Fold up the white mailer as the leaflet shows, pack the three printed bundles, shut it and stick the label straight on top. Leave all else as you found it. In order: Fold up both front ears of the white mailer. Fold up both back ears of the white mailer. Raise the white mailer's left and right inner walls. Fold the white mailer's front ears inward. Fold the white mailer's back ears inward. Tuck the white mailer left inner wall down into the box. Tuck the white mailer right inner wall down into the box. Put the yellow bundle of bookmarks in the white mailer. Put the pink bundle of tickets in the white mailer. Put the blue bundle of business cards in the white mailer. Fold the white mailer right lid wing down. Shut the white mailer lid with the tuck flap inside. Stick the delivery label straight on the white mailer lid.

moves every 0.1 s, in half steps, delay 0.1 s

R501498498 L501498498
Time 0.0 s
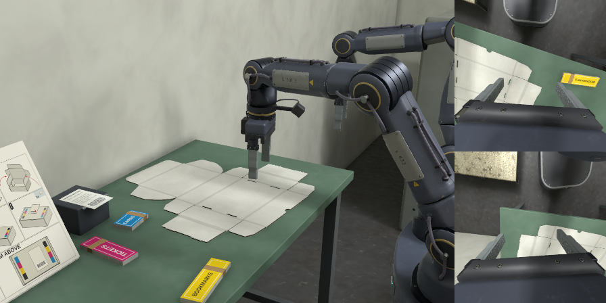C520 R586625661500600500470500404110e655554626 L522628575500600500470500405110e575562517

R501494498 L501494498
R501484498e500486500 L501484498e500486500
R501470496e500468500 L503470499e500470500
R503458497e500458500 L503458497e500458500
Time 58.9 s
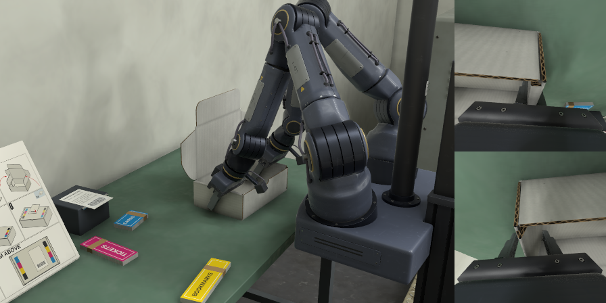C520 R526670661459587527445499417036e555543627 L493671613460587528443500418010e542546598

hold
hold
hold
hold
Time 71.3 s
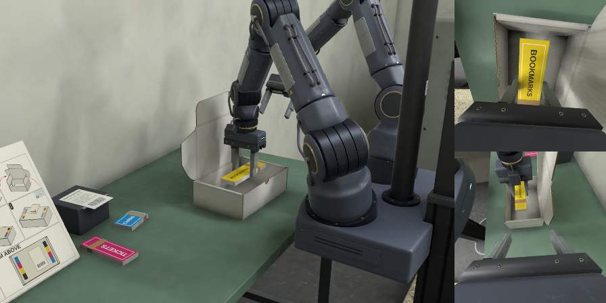C520 R538626683462574444417500556080e593533664 L516663634500600500417500555047e529540586

L499586497
L498544495
L500516496
L500508496
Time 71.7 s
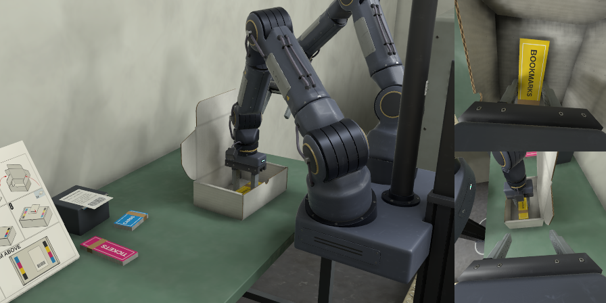C520 R538626683462574444417500556080e594533664 L516672634500600500417500555047e527547593

L499506497
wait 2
L501500496500502500500
hold
L501500498500500500520
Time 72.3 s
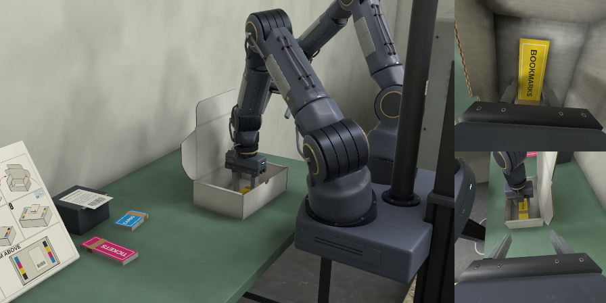C520 R538626683462574444417500556080e593533664 L516673634500600500417500556047e526548593

hold
hold
hold
L499498497
hold
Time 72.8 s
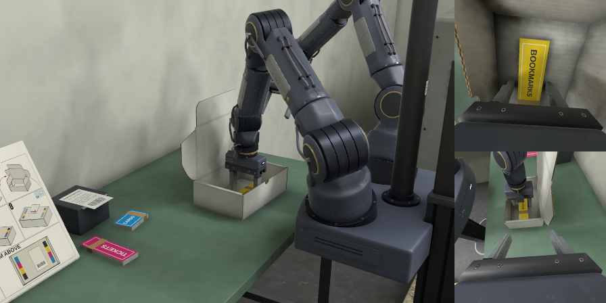C520 R538626683462574444417500556080e593533664 L516673634500600500417500555067e526548593

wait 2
L501496496
L501492496
L501468498
L501426498
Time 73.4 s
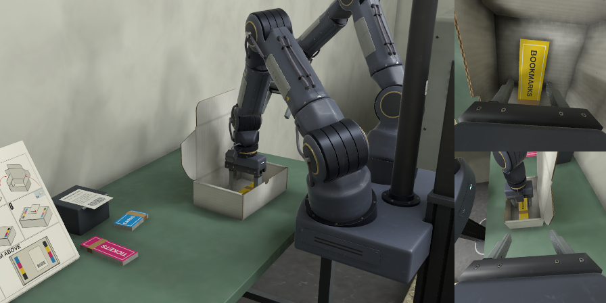C520 R538626683462574444417500556080e593533664 L516672634500600500417500555067e527546592

L500396496
L498390488
L486414464
L470448430
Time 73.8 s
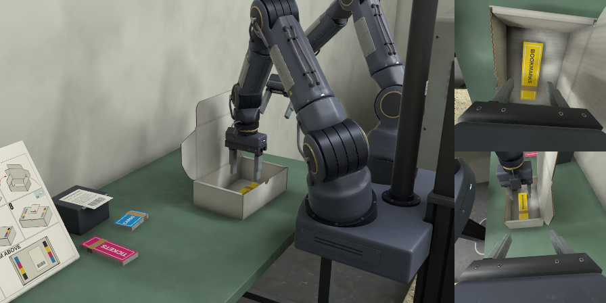C520 R538626683462574444417500556080e593533664 L515651632500600501417499555067e529534578

L459476404
L455486398
L452490395500496500500e486478432
L448494389500490500500
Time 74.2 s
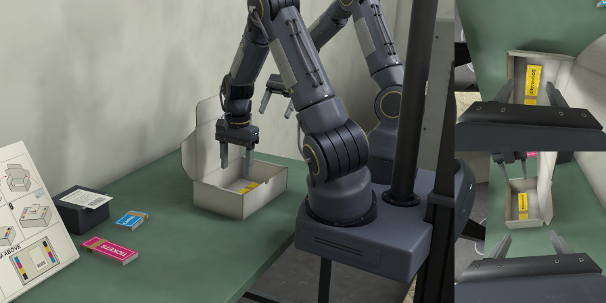C520 R538626683462574444417500556080e593533664 L505646610500600500416500554067e525528562

L444496387500482500500
L436496390498476499500
L425496401498464499500
L409498414499448502500
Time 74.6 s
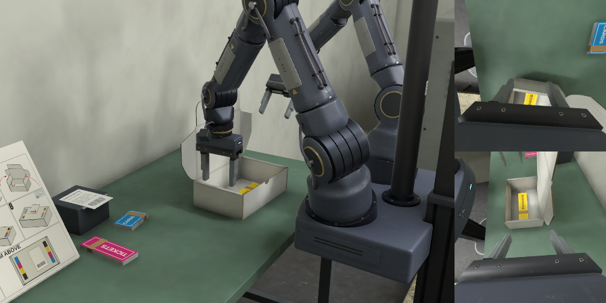C520 R538626683462574444417500556080e593533664 L492645587500600500408500538067e522526548

L398498427499436502500
L393498434500430500500
L390500441500426500500
L387500444500424500500
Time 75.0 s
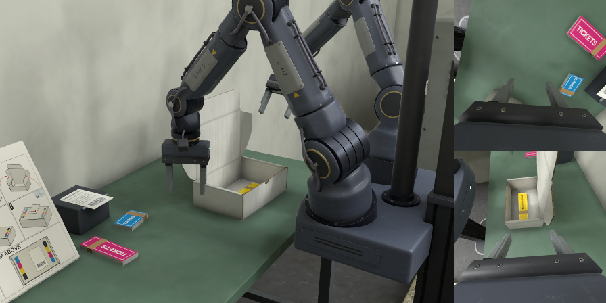C520 R538626683462574444417500556080e593533664 L469645572500600500401500488067e515529545

L387500448497424501500e454536525
L383500447499422502500e448544527
L384506450499422502500
L389514449500426500500
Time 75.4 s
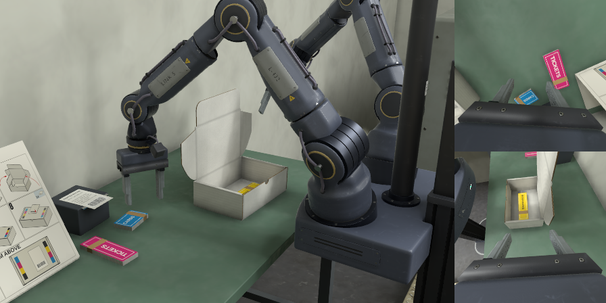C520 R538626683462574444417500556080e594533664 L447645563500600500418500442067e505538550

L410540460500440500500
L448582475499464502500
L478582489499484502500
L495544496501496503500
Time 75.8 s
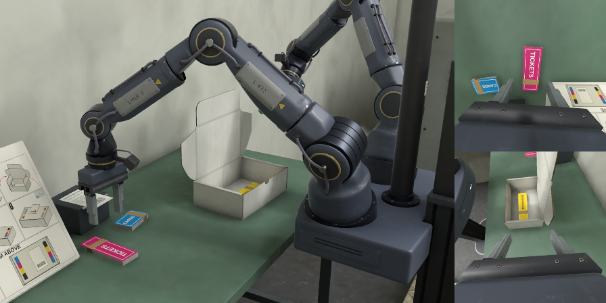C520 R538626683462574444417500556080e594533664 L431658555501600499446500416067e492552552

hold
L504498501
hold
hold
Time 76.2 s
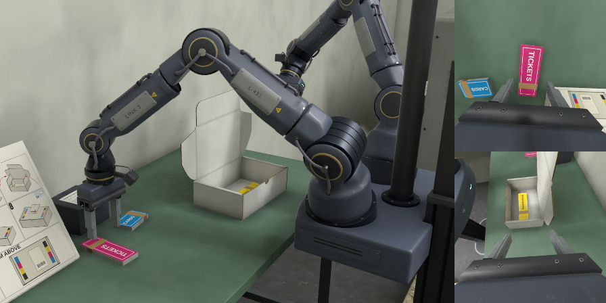C520 R538626682462574444417500556080e594533664 L431660555500600500446500416067e492552552

L502498501
L504496501
hold
hold
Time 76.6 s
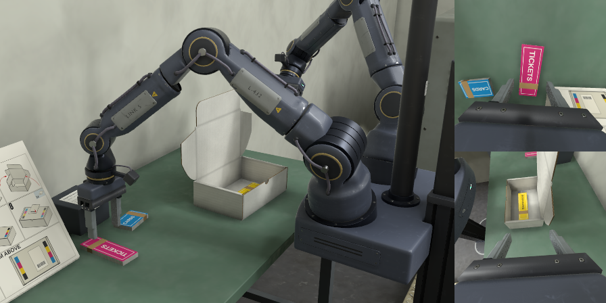C520 R538626683463574444417500556080e594533664 L431660556500600500446500416067e492552552

hold
L510514497500502500520
L517528496500504500500
L514536497
L505536498
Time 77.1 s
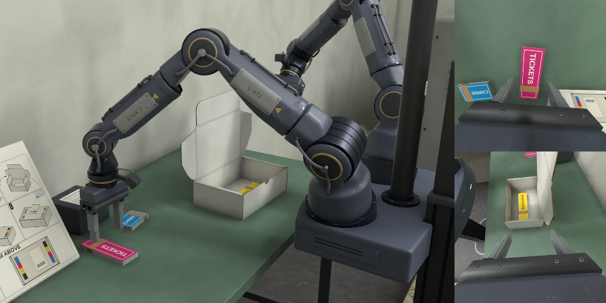C520 R538626683463574444417500556080e594533664 L433664555500600500444500417080e491554552

L501536498
L501532498
L502520501
hold
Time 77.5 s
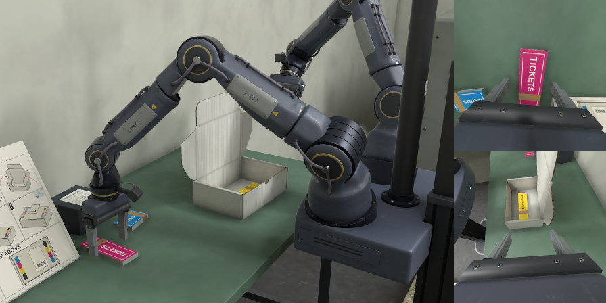C520 R538626683463574444417500556080e594533664 L433672555500600500444500417087e489558553

hold
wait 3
L501498496
hold
hold
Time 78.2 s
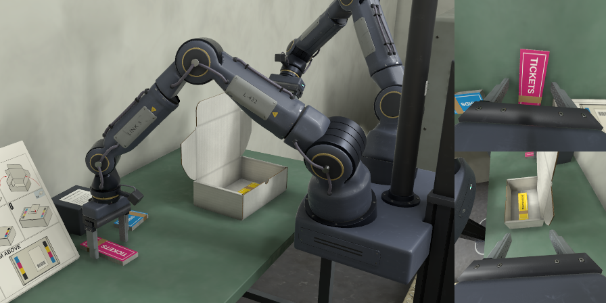C520 R538626683463574444417500556080e594533664 L433672555500600500444500417087e489558553

hold
L502504501500500500460
L502510501500500500460
L501508498500500500460
hold
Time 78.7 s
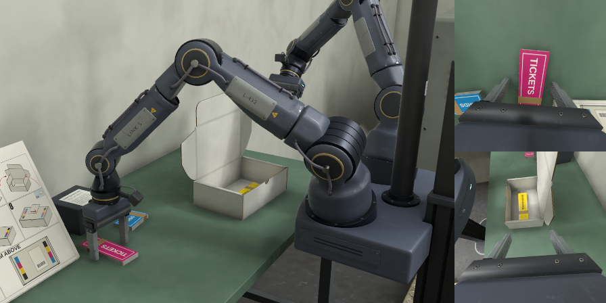C520 R538626683463574444417500556080e594533664 L433674555500600500444500417087e488559553

hold
hold
L503500499500500500468
L503498499
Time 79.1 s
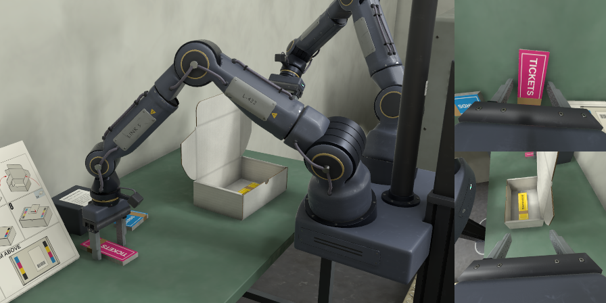C520 R538626683463574444417500556080e594533664 L433674555500600500444500417057e488559553

L502492501
L502482501
L501462498500500500494
L501444498
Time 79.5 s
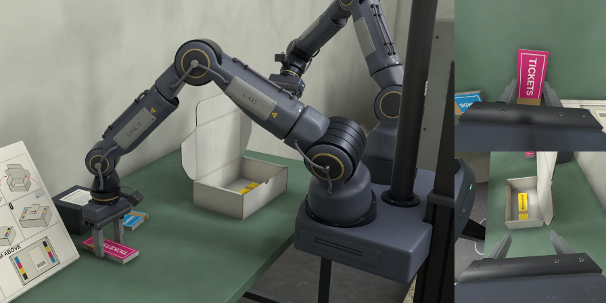C520 R538626683463574444417500556080e594533664 L433671555500600500444500417052e489556552

L502428501
L502424501e528460500
L503450499
hold
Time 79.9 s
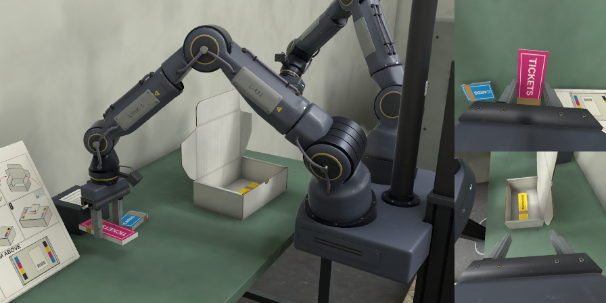C520 R538625683463574444417500556080e593532664 L433657555500600500444500417051e494549552

L501498498
hold
L506494502500502500500
L532474513500520500500
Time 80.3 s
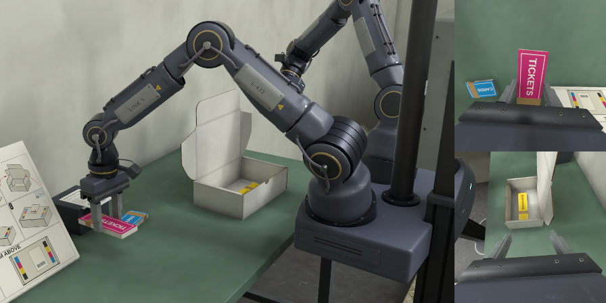C520 R538626683463574444417500556080e593532664 L433656555500600500444500417051e495548552

L563456525500540500500
L593462537499556502500
L610484542500566500500
L615494542501574498500
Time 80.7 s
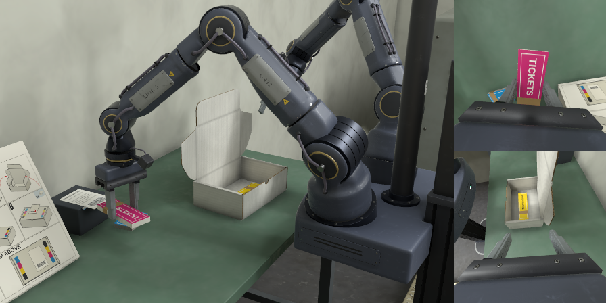C520 R538626682463574444417500556080e593532664 L447650561499600500421499438051e506537549

L617496540501578498500
L618496539500576500500
L618496539500578500500
L610494544500576500500
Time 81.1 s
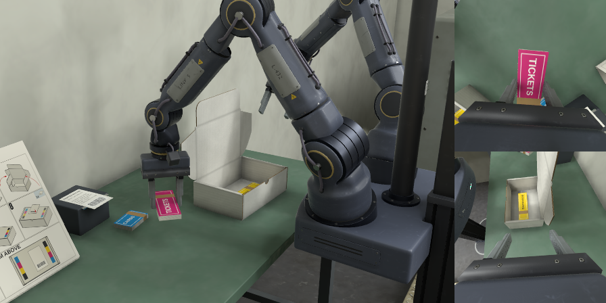C520 R538626683463574444417500556080e593533664 L475649571499600500400499498051e516528545

L599494555501576498500
L570494578501570498500
L546494600500562500500e504508549
L540494609500540500500e509510564
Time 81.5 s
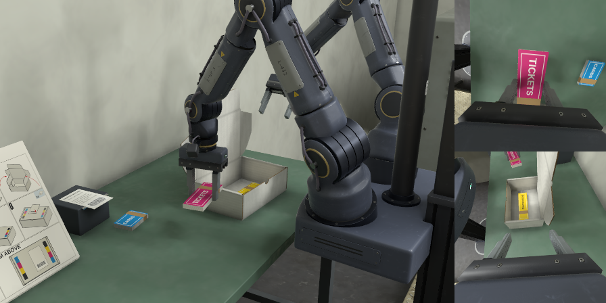C520 R538626683463574444417500556080e593533664 L490648585500600500410500544051e520527550

L553496610500518500500
L561496606
L564498605
L561498602501500498500
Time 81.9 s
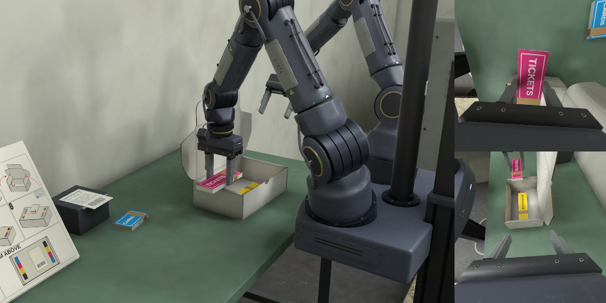C520 R538626683463574444417500556080e593533664 L501648608499600499417500555051e524529565

L561502600
L557518594
L551542583502500501500
L530578549
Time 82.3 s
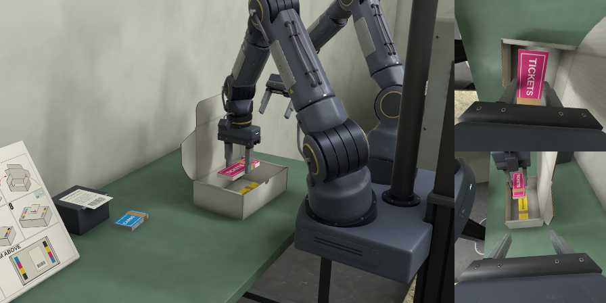C520 R538626683462574444417500556080e593533664 L515652631500600499417500555051e529536580

L512600518
L501578498
L498542495
L500516496
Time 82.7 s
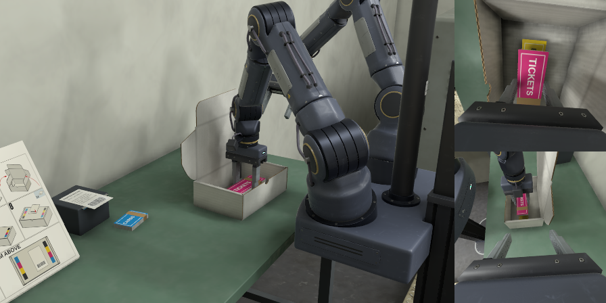C520 R538626683463574444417500556080e594533664 L516668634500600500417500555051e527545590

L500510496
L499506497
hold
L501500498
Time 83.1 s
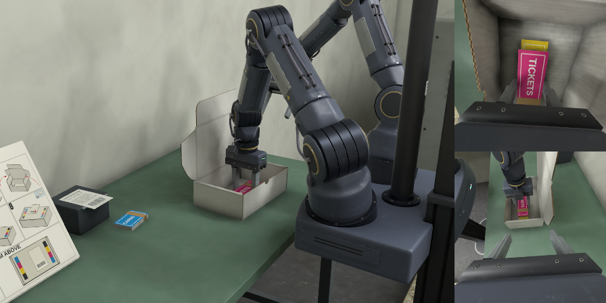C520 R538626683462574444417500556080e594533664 L516670634500600500417500555051e526546591

hold
hold
L501500498500500500520
hold
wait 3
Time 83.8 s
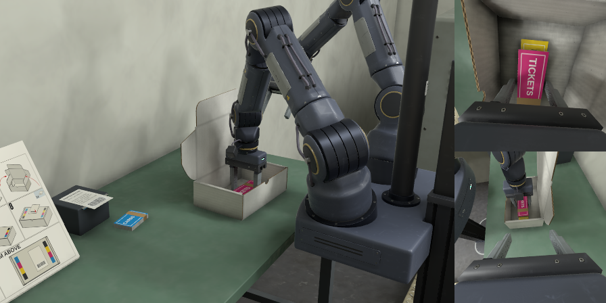C520 R538626683462574444417500556080e593533664 L516670634500600500417500555071e526546591

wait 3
L501496498
L501492498
L501468498e510482487
L501430496e516460465
